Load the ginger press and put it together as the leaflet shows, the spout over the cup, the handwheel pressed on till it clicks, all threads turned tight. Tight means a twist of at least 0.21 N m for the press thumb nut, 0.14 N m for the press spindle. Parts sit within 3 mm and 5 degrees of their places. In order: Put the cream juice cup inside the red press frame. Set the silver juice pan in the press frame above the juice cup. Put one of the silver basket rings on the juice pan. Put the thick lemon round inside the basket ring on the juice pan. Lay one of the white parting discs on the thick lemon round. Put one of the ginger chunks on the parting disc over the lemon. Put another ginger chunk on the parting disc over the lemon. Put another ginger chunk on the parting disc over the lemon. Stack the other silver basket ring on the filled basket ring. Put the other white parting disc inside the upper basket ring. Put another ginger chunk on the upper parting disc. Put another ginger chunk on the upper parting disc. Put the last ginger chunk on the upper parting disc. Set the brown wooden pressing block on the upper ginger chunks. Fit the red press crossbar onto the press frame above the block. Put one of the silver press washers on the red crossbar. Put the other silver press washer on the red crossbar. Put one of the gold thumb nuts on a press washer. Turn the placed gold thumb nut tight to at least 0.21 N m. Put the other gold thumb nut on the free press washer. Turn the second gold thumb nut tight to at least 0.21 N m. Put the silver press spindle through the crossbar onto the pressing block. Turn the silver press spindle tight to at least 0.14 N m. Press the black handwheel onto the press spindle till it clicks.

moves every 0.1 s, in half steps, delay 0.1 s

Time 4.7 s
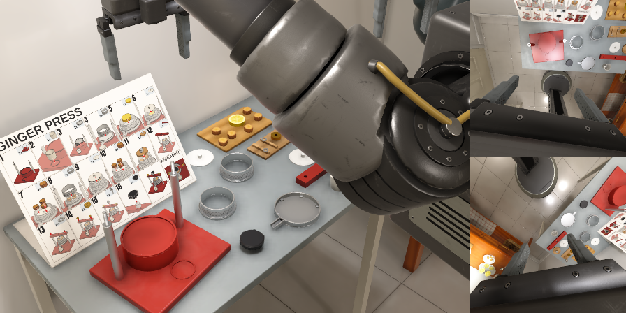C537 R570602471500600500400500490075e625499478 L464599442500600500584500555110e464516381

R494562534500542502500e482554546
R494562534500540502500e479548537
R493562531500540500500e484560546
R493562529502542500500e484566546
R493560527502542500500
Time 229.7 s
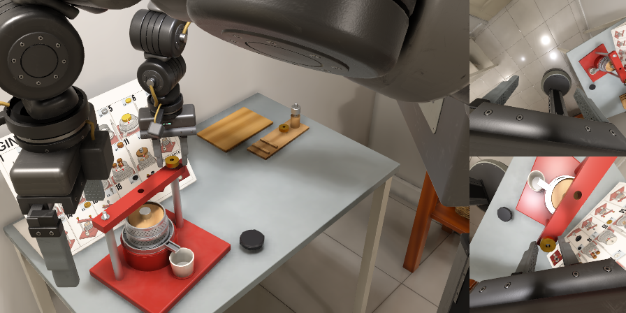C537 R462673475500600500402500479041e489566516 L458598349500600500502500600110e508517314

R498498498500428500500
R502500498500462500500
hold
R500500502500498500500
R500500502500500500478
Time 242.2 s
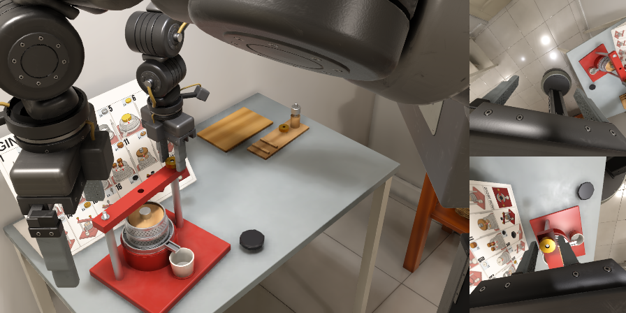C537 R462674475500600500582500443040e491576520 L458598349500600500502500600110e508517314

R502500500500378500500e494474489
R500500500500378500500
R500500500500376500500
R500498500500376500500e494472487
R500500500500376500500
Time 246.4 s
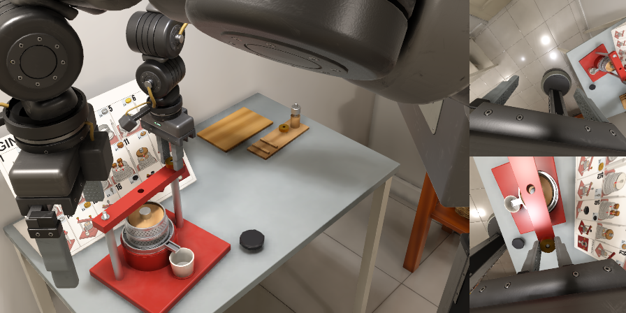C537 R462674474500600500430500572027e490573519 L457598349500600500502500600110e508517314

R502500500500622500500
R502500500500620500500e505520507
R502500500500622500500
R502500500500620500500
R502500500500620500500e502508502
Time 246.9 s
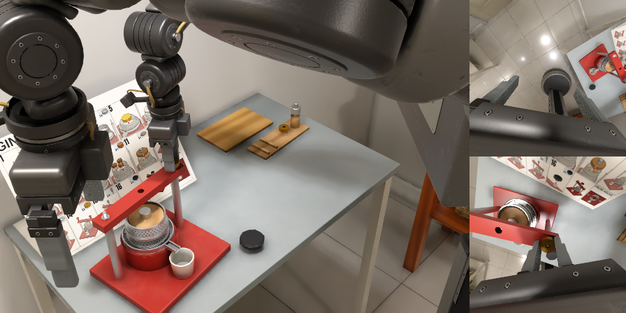C537 R462674475500600500526500597027e492579521 L457598349500600500502500600110e508517314

R502500500500622500500e500500500
R502500500500622500500
R502500500500620500500e500500500
R502500500500618500500
R502500500500598500500
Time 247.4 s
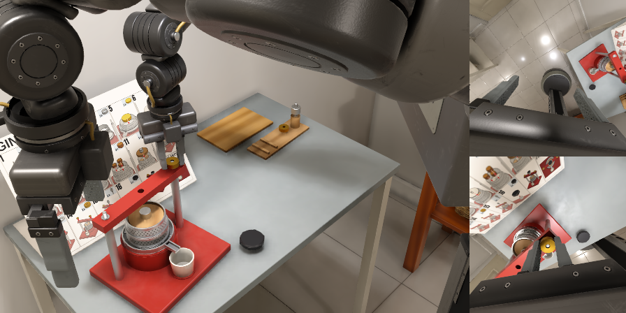C537 R462674475500600500596500528027e492581521 L457598349500600500502500600110e508517314

R502500500500578500500e498500498
R502500500500566500500e496484497
R502500500500498500500e500500500
Re503508505
hold
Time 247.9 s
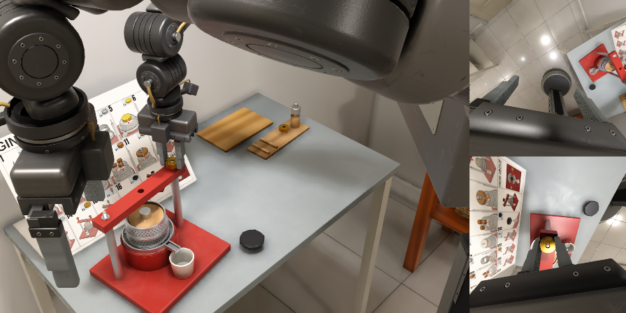C537 R462674475500600500596500472027e492581521 L458599349500600500502500600110e508517314

hold
hold
R500500500500512500500e498494498
R500500500500526500500e497490495
R500500500500534500500
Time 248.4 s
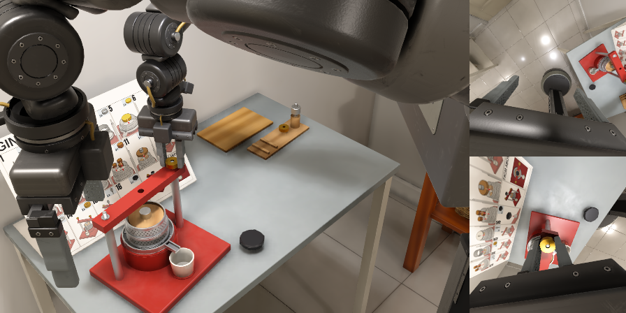C537 R462674475500600500598500479027e492581521 L457598349500600500502500600110e508517314

R500500500500534500500
R500500500500524500500
hold
hold
hold
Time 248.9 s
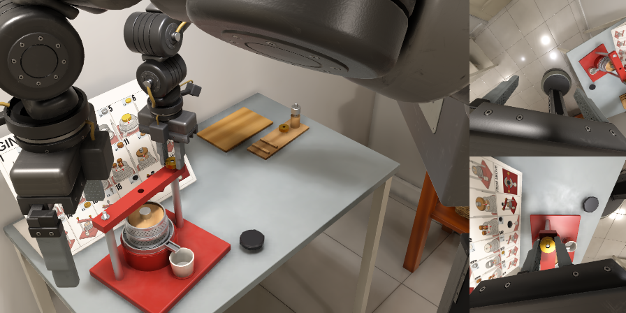C537 R462674475500600500592500460027e492581521 L458598349500600500502500600110e508517314

R500500500500502500515
hold
hold
hold
hold
hold
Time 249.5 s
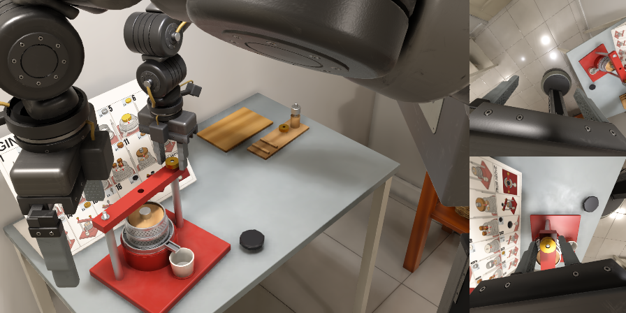C537 R462674475500600500591500459042e492581521 L458598349500600500502500600110e508517314

R502488500
R502468500e497468504
R511456516500504500500e501450516
R531460546500512500500e518454548
R552472576500520500500
R565486594500524500500
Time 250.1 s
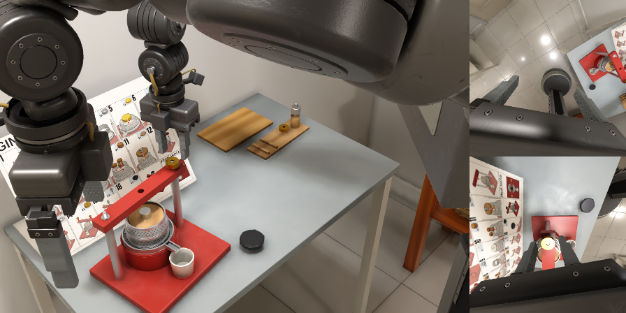C537 R465667478500600500590500456042e493573525 L457599349500600500502500600110e508517314

R568494603500524500500
R569500605500524498500
R570502601500524498500
R569502597500524498500
R569504597500526500500e590498580
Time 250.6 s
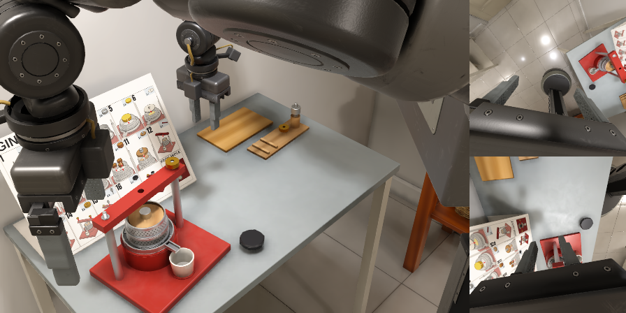C537 R481666502500600500579500439042e510573549 L458598349500600500502500600110e508517314

R568510599500526500500e595494575
R568516601500524500500e598498567
R568520601500524498500e603506562
R566524599500524500500
R569532597500524500500
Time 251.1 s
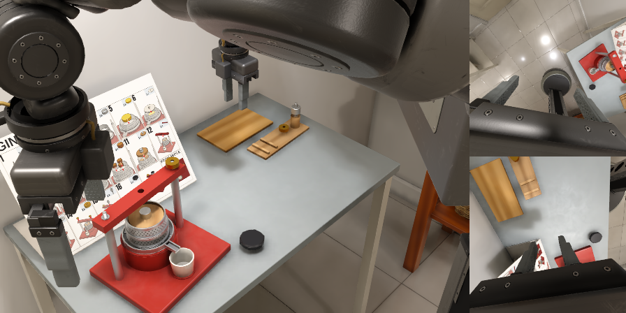C537 R498668526500600500564500423042e534573567 L458598349500600500502500600110e508517314

R567536597500524500500
R567538597500526500500
R565538596500524500500
R565540594502524500500
R563546592502524500500
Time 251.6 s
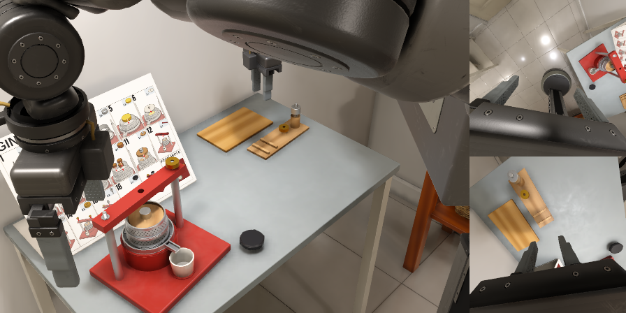C537 R514677550500600500547500412042e558575576 L458598349500600500502500600110e508517314

R560556587500526500500
R552570578500520500500
R544588564
R531596544500504500500
R518596525
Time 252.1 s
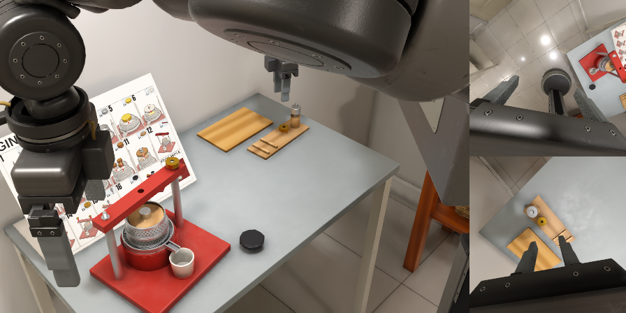C537 R528693570500600500531500405042e568577578 L458598349500600500502500600110e508517314

R506580511
R502558502
R500534500
R500514498
hold
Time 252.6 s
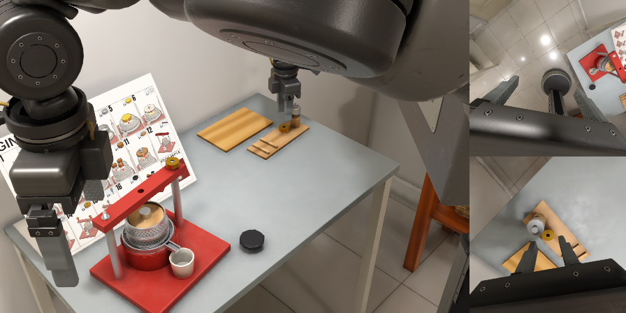C537 R530710574501600500530499405042e559585575 L457598349500600500502500600110e508517314

hold
hold
R500514500
R500528500502500500500
R500542500
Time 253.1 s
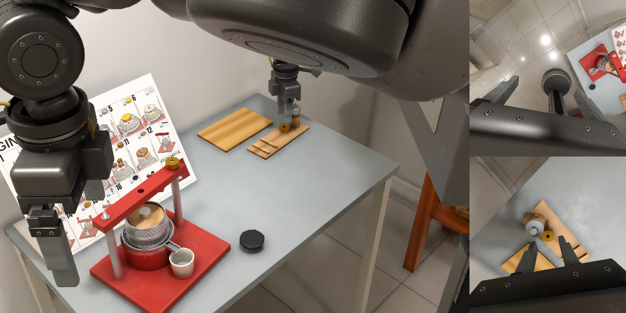C537 R530712574500600500530500405042e558586575 L458598349500600500502500600110e508517314

R498544500
R498540498500502502500
R500528500
R502514500
hold
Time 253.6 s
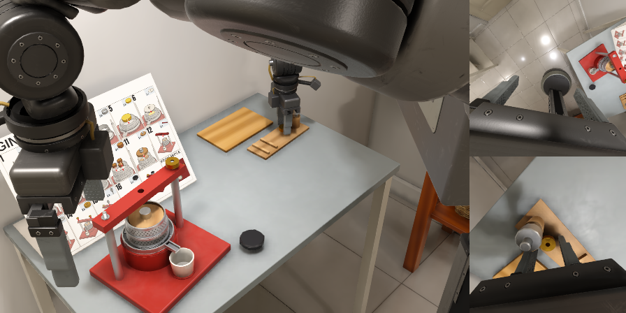C537 R530721574500600500529500404042e554593572 L457598349500600500502500600110e508517314

hold
R500500500500500500480
hold
hold
hold
hold
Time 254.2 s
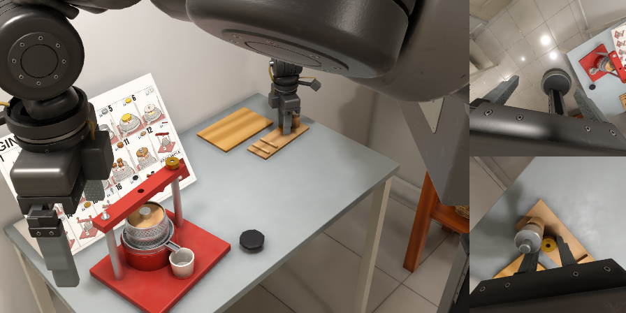C537 R530722574499600500529500404030e554594572 L458598349500600500502500600110e508517314

hold
R500500498500500500492
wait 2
R500480500500498498500
R497460495500494498500
R479446480500482500500
R462448459500468500500e491470505
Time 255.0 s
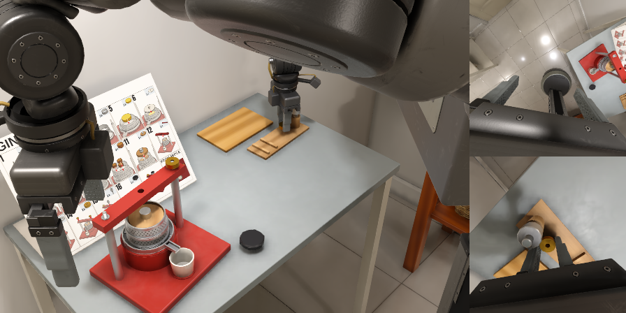C537 R530718574500600501531500405029e555591573 L457598349500600500502500600110e508517314

R449454445500460500500
R443464440500458500500
R442470437500458500500
R440470437500458498500
R442472435500458498500
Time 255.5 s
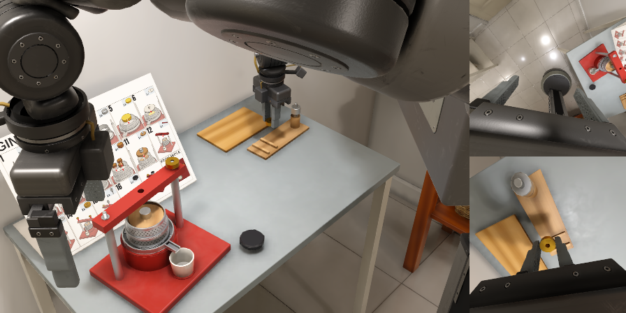C537 R518708561499600501559501419029e551586573 L457598349500600500502500600110e508516314

R442472437500458500500
R442472435500458500500e443492478
R440470435500458500500
R440472435500456500500
R442472437500456500500
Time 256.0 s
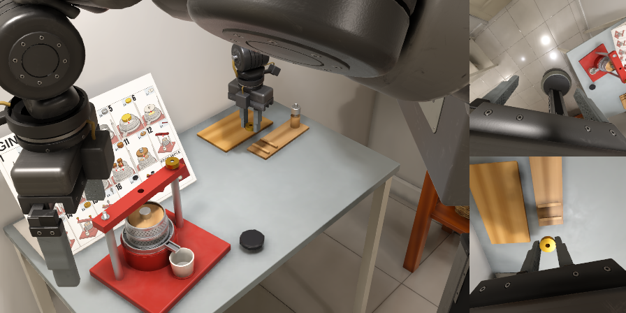C537 R504701546500600501583501445029e538585568 L458598349500600500502500600110e508517314

R442472437500458500500
R442472437500460500500
R440472435500458500500
R440472435500458500500
R442472435500458498500e437480453
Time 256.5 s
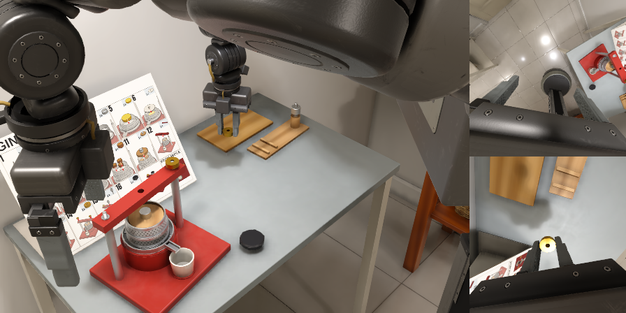C537 R489694530499600500598501478029e524583560 L458598349500600500502500600110e508517314

R442470435500458500500
R444470438500458500500
R442472437500458500500
R442472437500458500500
R442472437500458500500
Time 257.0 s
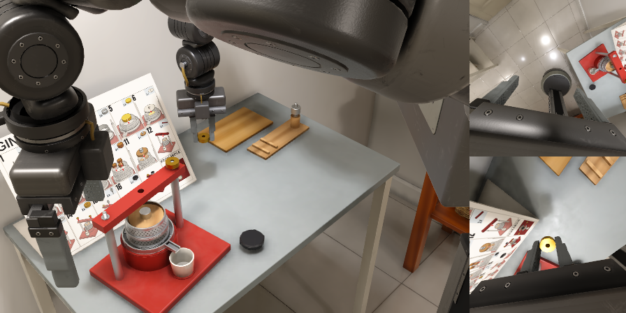C537 R475687515500600500599500514029e509579548 L458598349500600500502500600110e508517314

R440470437500458500500
R442472435500458500500
R442472435500458500500
R442472435500458502500e457476430
R444472436500458502500
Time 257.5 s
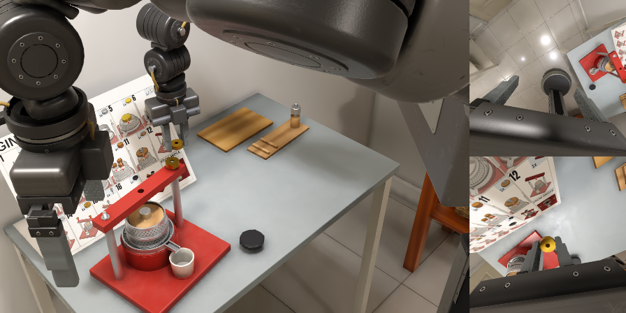C537 R460680499500600500587500548029e497575533 L457598349500600500502500600110e508517314

R444470434500458502500
R449472430500458500500
R454472427500458500500
R458474422500458500500
R465476421500458500500
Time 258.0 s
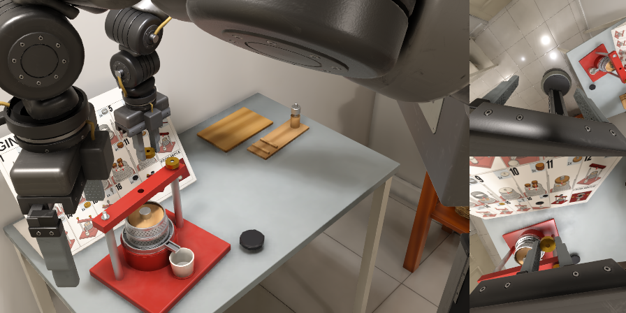C537 R447674483500600500565500576029e488570514 L458598349500600500502500600110e508517314

R469476418500458500500
R472476416500458502500
R476478417500458502500
R480478415500458500500
R482480414500458500500
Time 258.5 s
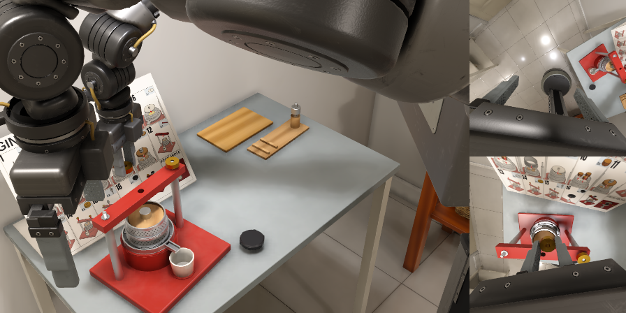C537 R439668463500600500533501594029e484568494 L458598349500600500502500600110e508517314

R480482413500458500500
R482486416500460502500e504512407
R483490420500464502500e509524410 Le500500500
R488502439500476500500
R494514462
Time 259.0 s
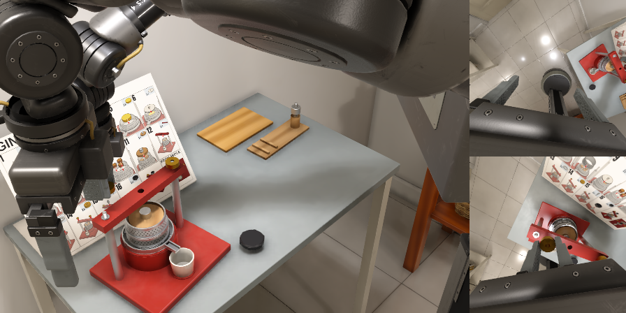C537 R434664442500600499499501600029e484569472 L457598349500600500502500600110e508516314

R494508485
hold
hold
hold
hold
